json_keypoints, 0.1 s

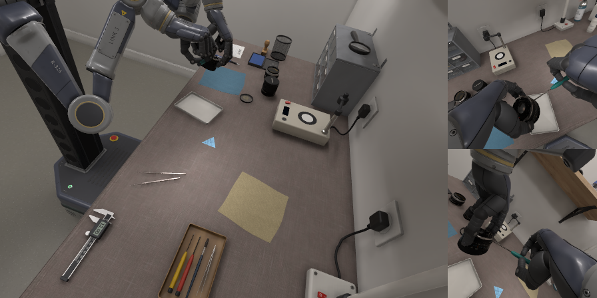R 493 8 221, 45 -3 -89, 85 31 42, 0, tips 18 36 107, 19 54 108, 7 46 63, -10 43 56, -22 42 51. L 476 108 187, -23 -35 -91, -97 1 24, 55, tips 15 -13 125, 24 -83 125, 6 -84 125, -10 -43 55, -22 -42 51. Camera 685 -605 596, -8 65 -75, 94 30 16
{"right": {"points": [439.0, 11.4, 328.2, 484.5, 5.2, 216.9, 501.5, 11.3, 225.3], "thumb": [17.6, 35.8, 106.7], "index": [18.8, 54.1, 107.7], "middle": [6.8, 45.5, 63.0], "ring": [-9.8, 42.9, 56.0], "little": [-22.2, 41.6, 51.1]}, "left": {"points": [503.2, 150.5, 295.7, 439.3, 108.6, 195.9, 511.9, 108.1, 177.7], "thumb": [15.5, -13.4, 124.5], "index": [24.0, -82.8, 125.1], "middle": [6.2, -83.6, 124.8], "ring": [-10.0, -43.3, 55.4], "little": [-21.9, -41.8, 50.7]}}

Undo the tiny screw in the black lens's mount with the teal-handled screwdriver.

{"right": {"points": [439.2, 13.0, 328.6, 484.4, 6.8, 217.1, 501.9, 13.1, 225.8], "thumb": [18.8, 41.9, 103.8], "index": [19.7, 47.3, 103.2], "middle": [6.8, 45.6, 63.0], "ring": [-9.9, 43.1, 56.5], "little": [-21.9, 41.6, 51.1]}, "left": {"points": [503.1, 150.5, 296.3, 446.6, 108.5, 194.6, 504.5, 108.1, 180.1], "thumb": [19.3, -55.4, 111.5], "index": [21.6, -61.7, 121.3], "middle": [5.9, -62.8, 119.1], "ring": [-10.2, -43.6, 55.2], "little": [-21.5, -41.8, 50.7]}}
